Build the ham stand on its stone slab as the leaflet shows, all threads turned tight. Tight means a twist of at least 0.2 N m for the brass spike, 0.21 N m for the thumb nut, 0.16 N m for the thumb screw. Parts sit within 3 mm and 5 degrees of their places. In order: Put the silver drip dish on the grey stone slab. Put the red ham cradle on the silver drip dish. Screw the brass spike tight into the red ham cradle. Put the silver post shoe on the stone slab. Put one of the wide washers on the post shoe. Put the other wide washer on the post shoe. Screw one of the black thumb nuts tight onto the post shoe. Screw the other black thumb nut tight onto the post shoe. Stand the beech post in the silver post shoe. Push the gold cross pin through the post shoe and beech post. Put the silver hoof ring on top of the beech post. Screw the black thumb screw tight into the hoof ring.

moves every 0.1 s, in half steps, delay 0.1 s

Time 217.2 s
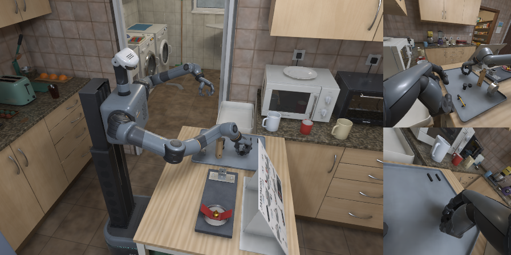C535 R572742535501600500595499531020t517527623i525562625m506564625r487541558e478688470 L525699623490575435405513530013t517474608i526434609m506456574r487460566e425700680

R476408444500476500500t502516495i499492497m500493497r500501499
R472426432502470501500
R467452421500464503500
R465476414499462502500
R464494412499462502500
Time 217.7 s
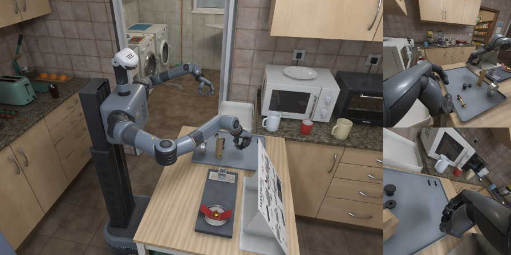C535 R565720519502600500585498553019t517528623i525562625m506564624r486543557e470678455 L524699623490575435405513530013t517474608i526434609m506456574r487460566e425700680

R462504410500460503500
R462512410502460501500
R462528410502460501500e466506469
R463544416499462502500
R471546433499470502500
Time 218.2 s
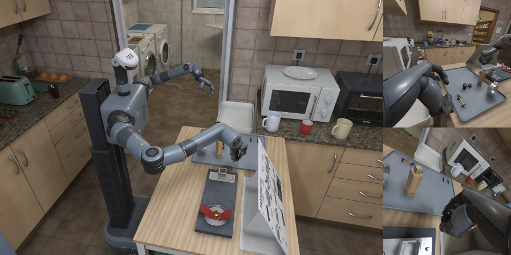C535 R555722496502600500561499579019t517528623i525562625m506564624r486543557e458678444 L524699623490575435405513530013t517474608i526434609m506456574r487460566e425700680

R482538456502480501500
R492530477
R496526495499498502500
R499520502
R500518500
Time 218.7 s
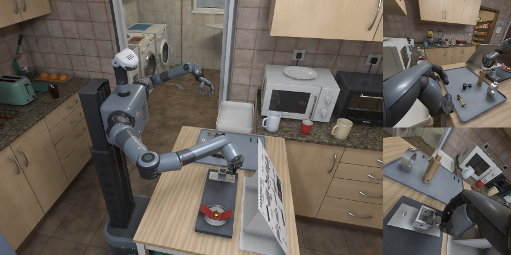C535 R550732486501600501547499588019t517528623i525562625m506564624r486543557e455682441 L524699623490576435405513530013t517474608i526434609m506456574r487460566e425700680

R500512500
R500508500
hold
hold
hold
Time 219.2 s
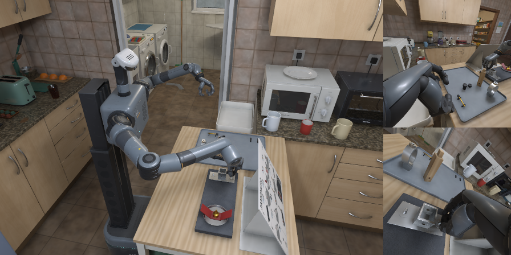C535 R550735486501600500548499588019t517528623i525562625m506564624r486543557e455683442 L524699623490576435405513530013t517474608i526434609m506456574r487460566e425700680

R498498499
R492500497
R492504497
R497506498
R498508499
R500510500
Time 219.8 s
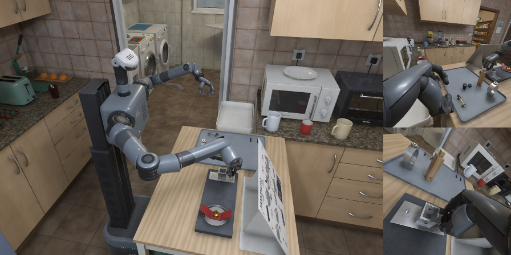C535 R549736485501600500548499588019t517528623i525562625m506564624r486543557e454683441 L524699623490576435405513530013t517474608i526434609m506456574r487460566e425700680

R500510500
R500510500
R498510499
R498510499
R500510500
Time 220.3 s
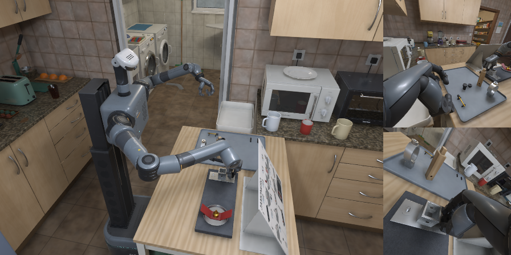C535 R549738485501600500548499588019t517528623i525562625m506564624r486543557e454685441 L524699623490576435405513530013t517474608i526434609m506456574r487460566e425700680

R500510500
R500500500
hold
hold
R498500499
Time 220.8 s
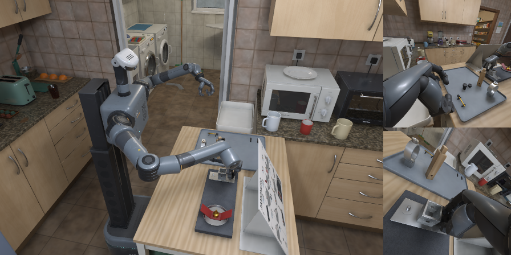C535 R549739485501600500548499588019t517528623i525562625m506564624r486543557e454685441 L524699623490576435405513530013t517474608i526434609m506456574r487460566e425700680

hold
hold
R498500499500504500500
R498500499500528500500t502522493i499488496m500489495
R500500497499552502500t502519494i499490497m500491496
R500500497499564502500t501506499i500497499m500497499
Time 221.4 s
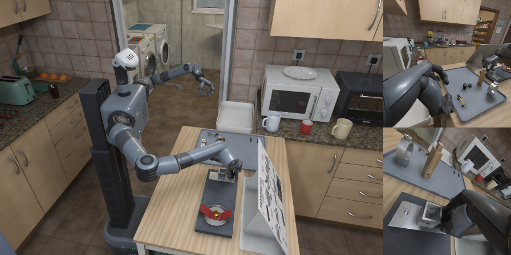C535 R549739485501600500559500581019t517528623i525562625m506564624r486543557e453684440 L524699623490575435405513530013t517474608i526434609m506456574r487460566e425700680

R501500498500558500500t500499500i500501500m500501500
R500500497501506498500t500498500i500501500m500501500
R498500496500450500500t501498500i500501500m500501500
R500500497500420500500t501497500i500501500m500502500e538530529
R500500500500400500500t501497500i500501499m500502499
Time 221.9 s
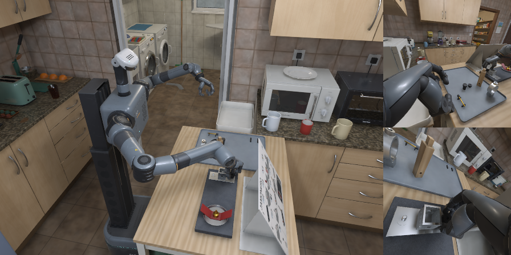C535 R549739485500600499562500578025t517526623i525567625m506567625r486543557e450683438 L524699623490576435405513530013t517474608i526434609m506456574r487460566e425700680

R498500499502388501500t500504501i500497500m500499500r500498510
R500498500502382501500i500498499m500499500
R502498501500410500500t500505500i500499499m500501500
R500498503500498500500t500504499i500496499m500497499
R497498500497578500500t501518494i499490498m500491497r500500498e434502427
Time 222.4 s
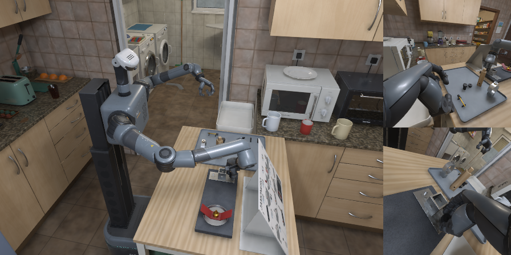C535 R550739485500600500482500598024t518527624i525566624m506569624r487541566e470688457 L525700623490576435405513530013t517474608i526434609m506456574r487460566e425700680

R494498498498610499500t503531488i499484495m500486494r500500497
R496498499501610498500t503524492i499487496m500491496r500500498
R499498502501600498500t502504500i500496499m500499500r500500501e431474445
R499498502500592500500t502496501i500501500m500502501r500500502
R499498502501556498500t502496501i500502500m500504501r500500502
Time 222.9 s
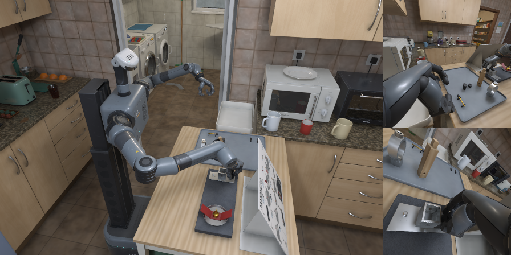C535 R550739485500600500568500573020t515529624i525565625m506566624r487541565e452686439 L524699623490575435405513530013t517474608i526434609m506456574r487460566e425700680

R498500499501488498500t501496500i500502500m500504500
R498500499500434500500t501496500i500502500m500503500
R500500500500408500500
R502500501500396500500t500503500i500499500r500500501
R503498500501388498500t500507500i499495500m500496501
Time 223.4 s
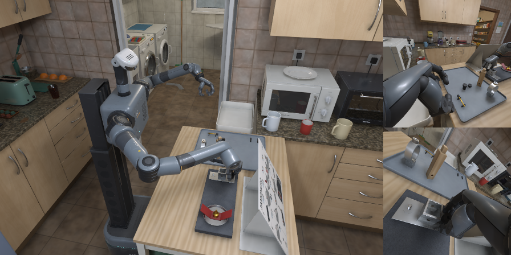C535 R549739485500600500539500592029t517523624i525568625m506570624r487541566e454686441 L524699622490576435405513530013t517474608i526434609m506456574r487460566e425700680

R503498500500386500500
R499498502500444500500i500496500m500495500
R499498502499536502500t500503499m500499499e471496465
R497500498497596500500t501515496i500494498m500495498r500500498
R494500498498612499500t502523493i499490497m500492497r500500497
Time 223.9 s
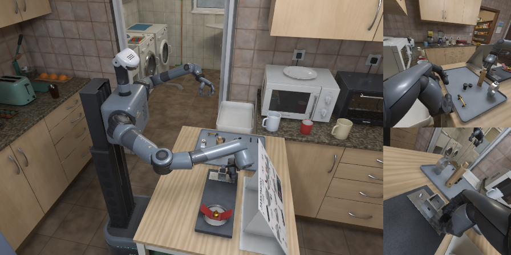C535 R550739485500600500506500600022t516527624i525564625m506566624r487541567e466688453 L525700623490575435405513530013t517474608i526434609m506456574r487460566e425700680

R497500500500606500500t502510498i500495499m500496499r500500499
R499500502500594500500t501497501i500499500m500499500r500500502e442472454
R500500503500584500500t502495501i500501500m500501500
R500500500501534498500t501496500i500501500m500502500
R498500496501466498500t501496500i500502500m500502500
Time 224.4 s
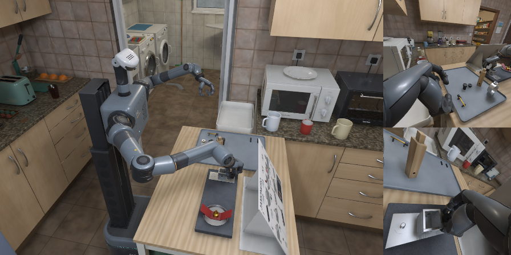C535 R549739485500600500579500562023t515526624i525565625m506567625r487541567e449683437 L524699623490575435405513530013t517474608i526434609m506456574r487460566e425700680

R498500496498424499500t502496500i500503500m500503500
R501500498500404500500t501496500i501505500m500504500
R502500501500394500500t500506499i500497499m500500499
R502498501501386498500t500508499i500495499m500497500
R502498501500394500500t501517496i499490498m500492498r500500498
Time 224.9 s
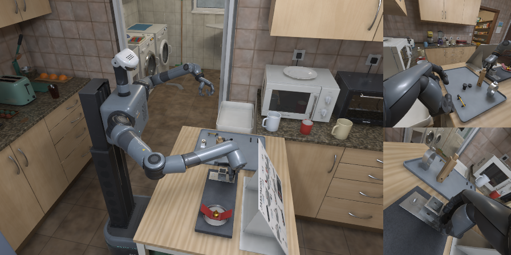C535 R549739485501600500513500599027t517525624i525568625m506570624r487541567e460687446 L524699623490576435405513530013t517474608i526434609m506456574r487460566e425700680

R502498501499470502500t500503500i500496500m500497500r500499500e529490532
R499500502497558500500t500498500i500501500
R496500499498604499500t500513496i500495498m500497499r500500499
R494500498500612500500t501519494i499492497m500493497r500500498e412486419
R500500500500596500500t501507499i500497500m500497499r500500499
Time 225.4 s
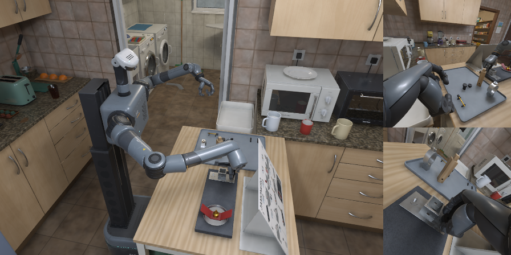C535 R549739485500600500532500595020t516529623i525565624m506567624r487540566e460687446 L524699622490576435405513530013t517474608i526434609m506456574r487460566e425700680

R502498501501572498500t502497501i500500501m500499500r500500501
R502498501501540498500t502496501i500501500m500501500
R500500500501516498500t501496500i500502500m500502500
Rt500497500i500503500m500503500
Rt500497500i500503500
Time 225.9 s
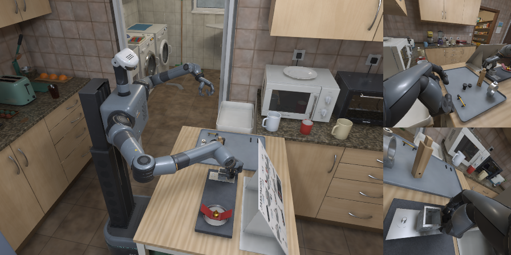C535 R549739485501600501570499572026t517525624i525566625m506568624r487540566e450683438 L524699623490576435405513530013t517474608i526434609m506456574r487460566e425700680

R500500500500496500500m500501500
R500500500499468502500t500499500i500503500
R500500500497434500500i500502500
R501498498500412500500i500501500
R501500498502404501500t500502500i500498500
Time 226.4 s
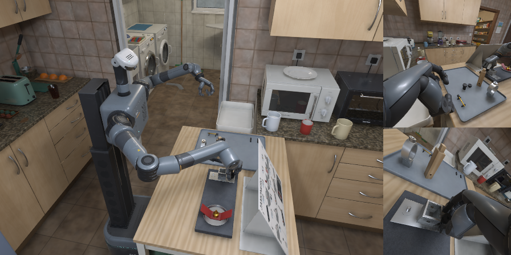C535 R549739485500600499543500590031t517523624i526570625m506570624r487540566e454685441 L524699623490576435405513530013t517474608i526434609m506456574r487460566e425700680

R503498500500402500500t500506500i499494500m500496500e582498579
R502498501500406500500
R500498503500466500500t500505500i500495500m500496500
R499500502499552502500t500502499i500498499m500499499
R495500497497602500500t500516495i499493498m500495498r500500499e417496408
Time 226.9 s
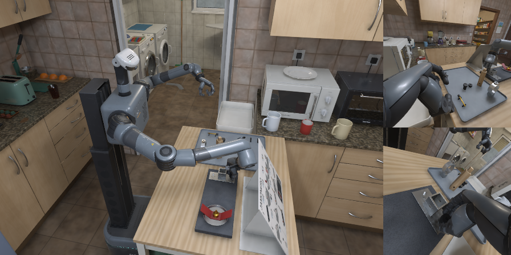C535 R550739485500600500488500599023t518526624i525564625m506566624r487540566e470686457 L525700623490575435405513529013t517474608i526434609m506456574r487460566e425700680

R494500498500612500500t502526491i499488496m500490496r500500497
R497500500501606498500t502511498i499494499m500496499r500500499
R499500502500594500500t502496501i500499500m500500501r500500501
R499500502500582500500t502495501i500501500m500501500
R499500502501528498500t501495501i500501500m500502500
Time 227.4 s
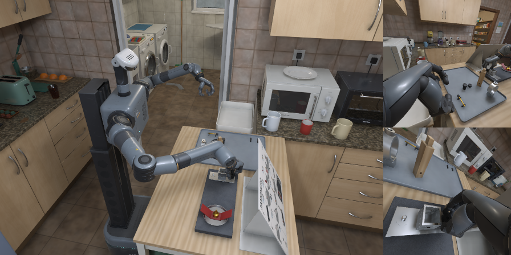C535 R549739485499600500573500568022t516527624i525566625m506566624r487540565e451683438 L524699623490575435405513530013t517474608i526434609m506456574r487460566e425700680

R500500497501462498500t501496501i500502500m500503500
R500500497500424500500t501495500i500502500m500503500
R500500500500404500500t501497500i500502500e560534547
R502500501501390498500t500507499i500498499r500500501
R502500501501382498500t500508499i500496499m500498500
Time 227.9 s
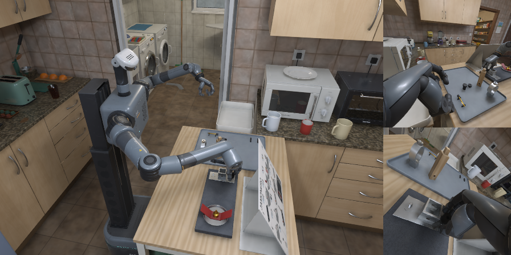C535 R549739485500600500532500595031t517522624i525569625m506570624r487540566e456686442 L524699623490576435405513530013t517474608i526434609m506456574r487460566e425700680

R502498501500398500500t501517496i499491498m500493498r500500498
R500498500499478502500t499500500i500496500m500496500r500500501
R499500502497566500500t499498500i500502500m500496500r500500501e444498437
R496498499497608500500t499500500i500501500m500502501r500500501
R495500497500612500500t501508498i500497499m500499499r500500499
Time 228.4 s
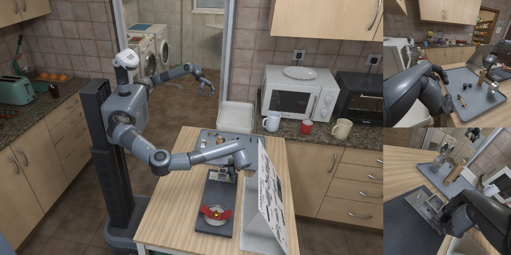C535 R550739485500600500514500599023t516526624i525566624m506565624r487540567e465688451 L525699623490575435405513530013t517474608i526434609m506456574r487460566e425700680

R500500500501604498500t501503500i500498500
R504502501498594499500t500498500i500499500m500498499r500499500
R503500500500568500500t500496501i500501500m500499500r500500501
R500500497501502498500t500496500i500502500m500501500
R497502498501442498500t501497500i500503500m500502500
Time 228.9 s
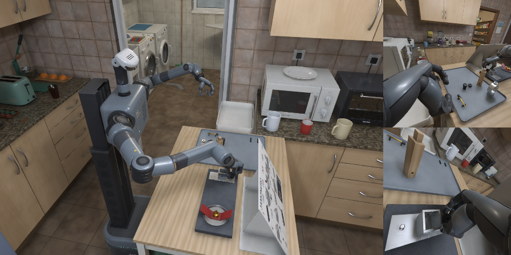C535 R549739485500600500579500562024t516526624i525566624m506567624r487540567e448684437 L524699623490575435405513530013t517474608i526434609m506456574r487460566e425700680

R498502499500412500500
R500500500500398500500e570512554
R502498501501388498500t500506500m500501500
R503498500500384500500
R502498501500426500500
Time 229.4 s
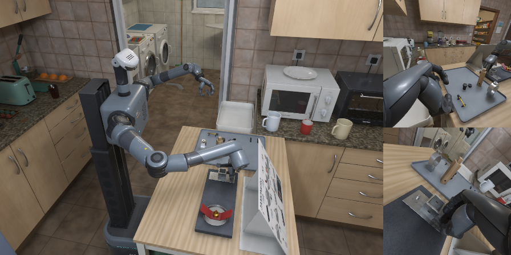C535 R549740484501600500502500600026t517526624i525568624m506570624r487540567e462687448 L524699623490576435405513530013t517474608i526434609m506456574r487460566e425700680

R500498503499518502500i500499500m500499500r500500499
R497498500497588500500t500513497i500494499m500494499r500500498e431498420
R494498498498610499500t502526491i499488497m500489496r500500497
R494500501501608498500t503525491m500490496
R499500504500598500500t503512495i500494498m500495498r500500499
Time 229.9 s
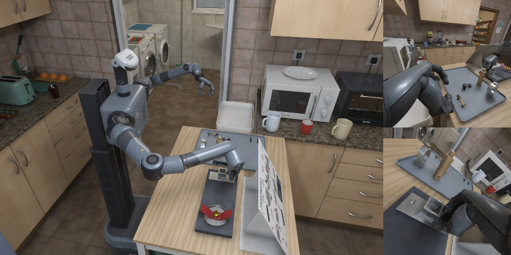C535 R549739484500600499541500591019t516532623i525566624m506567624r487540565e458686444 L524699622490576435405513530013t517474608i526434609m506456574r487460566e425700680

R502498504500590500500t502498500i500501500m500500501r500500502
R500498503501548498500t501493501i500504500m500503501e477480484
R500498500501480498500t501493501i500504501r500500502
R500500500500432500500t501493501i500503501m500503501
R500500500501408498500t501496500m500501500e549540539
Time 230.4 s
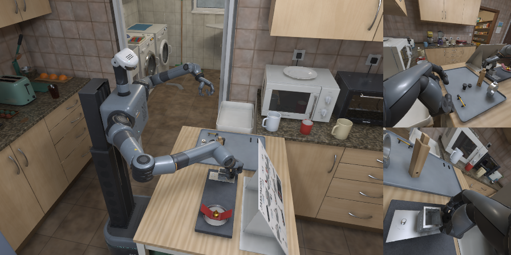C535 R549739485500600500568500573029t517524624i526570625m506570624r487540566e449682438 L524699623490576435405513530013t517474608i526434609m506456574r487460566e425700680

R500500500501394498500t500502500i500498500m500499500
R501502498500384500500t500507500i499493500m500495500
R503498500500384500500t500506500m500495500
R500498503499452502500t500505500i500495500m500495500
R499498502497546500500t500502499i500497499m500499499e465500456
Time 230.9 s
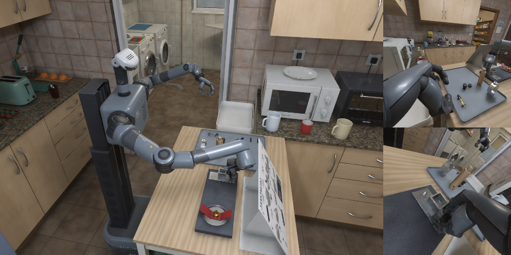C535 R550740485501600501480499598023t517526624i525565625m506566625r487540567e469688456 L525699623490576435405513529013t517474608i526434609m506456574r487460566e425700680

R495498497497600500500t500518495i499493497m500494497r500500498
R492498497500612500500t502526491i499489496m500491496r500500497
R498500499500598500500t502511498i500495499m500495499r500500499e426480439
R500498503501576498500t502495501i500500501m500499500r500500502
R499498502501548498500t502494501i500501500
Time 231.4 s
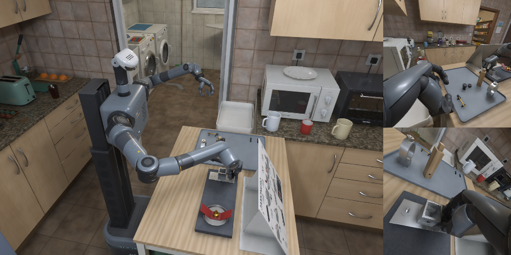C535 R549739485500600500558500581020t516529623i525565625m506566625r487540565e454687441 L524699622490576435405513530013t517474608i526434609m506456574r487460566e425700680

Rt501495501i500502500m500501500
R500500497500506500500t501496500i500503500m500502500
Rt500496500i500504500m500503500
Rt500498500
hold
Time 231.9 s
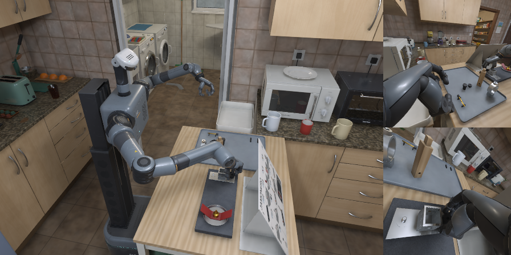C535 R549739485500600501570499572031t517522624i525568625m506569625r487540567e450685438 L524699623490576435405513530013t517474608i526434609m506456574r487460566e425700680

R500500500500474500500t500501500i500502500
R500500497500436500500t500502500
R501500498500412500500
R502500501500404500500t500503500i500498500m500499500
R502500501500402500500t500507500i499494500m500495500
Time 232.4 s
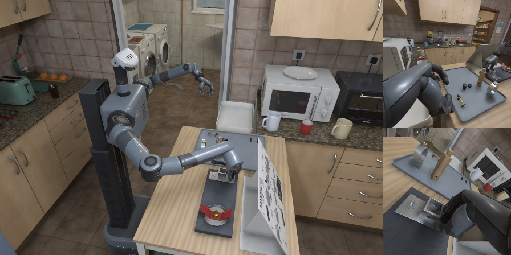C535 R549739484501600500529500596031t517523624i526571625m506570625r487540567e456687443 L524699622490576435405513530013t517474608i526434609m506456574r487460566e425700680

R502498501500402500500i499494500m500495500
R500498503499458502500t500506500i499494500m500494500
R499500502499544502500t500508498i500496499m500497499r500500499e464498458
R496500499497598500500t501521493i499491496m500493496r500500497
R494500498500612500500t502522492i499491496m500493496
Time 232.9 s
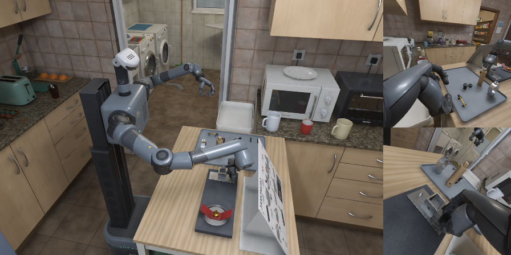C535 R550740485500600499506500600020t516528624i525565625m506564625r487540566e467688453 L525700623490575435405513530013t517474608i526434609m506456574r487460566e425700680

R496500502501606498500t502509498i500495499m500496499r500500499e420478432
R498498503500596500500t502496502i500499501m500499501r500500502
R499498504500584500500i500500501m500500501
R499500502501530498500t502496501i500501500
R500502497501462498500t501497500i500502500m500501500
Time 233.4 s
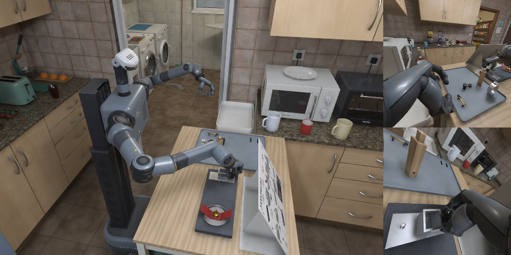C535 R549739485500600500579500562023t515526625i525565625m506566625r487540566e449683437 L524699623490575435405513530013t517474608i526434609m506456574r487460566e425700680

R500502497500422500500t502496499i500503499m500502499
R500500500500402500500t500496499i500505499m500504499
R500498500500392500500t500505499i500498499m500499499
R501498498500386500500t501515497i499493499m500494498
R502498501500400500500t502526493i499486497m500488496r500500497
